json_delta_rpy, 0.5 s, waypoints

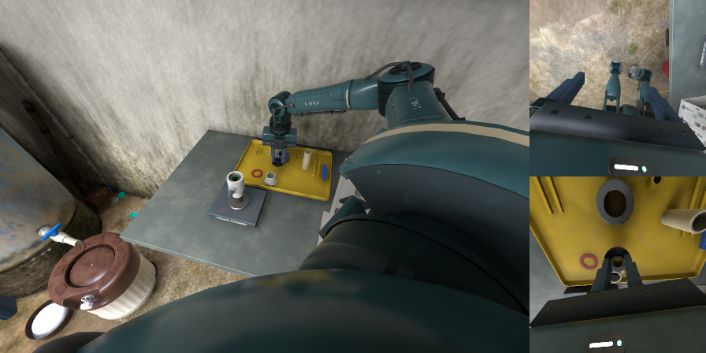R 447 -486 854, 0 0 -100, -79 -61 0, 24. L 313 162 1096, 0 0 -100, 0 -100 0, 110. Base. Head -45 46. Camera 86 -57 1340, 49 -49 -72, -71 -71 0

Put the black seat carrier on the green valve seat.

{"right": {"position": {"x": -9.6, "y": 152.6, "z": 120.3}, "rotation": {"roll": -0.2, "pitch": -0.1, "yaw": 0.0}, "grip": 0.00}, "left": {"position": {"x": 0.1, "y": 0.2, "z": 0.0}}}
